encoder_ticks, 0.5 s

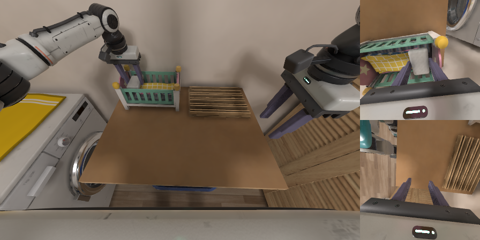R joints 109 66 -88 127 -74 100 -27, 351 -265 180, 5 0 -100, 100 -3 5, 60. L joints 91 26 -83 57 81 -86 29, 659 222 116, 21 -1 -98, 3 100 0, 59. Torso joints 391. Base. Head 0 52. Camera 145 0 465, 62 0 -79, 0 -100 0
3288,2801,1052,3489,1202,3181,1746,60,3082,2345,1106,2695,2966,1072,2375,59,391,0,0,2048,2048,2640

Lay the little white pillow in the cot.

3288,2800,1052,3489,1202,3181,1746,60,3073,2344,1105,2692,2963,1078,2376,50,391,0,0,2048,2048,2640
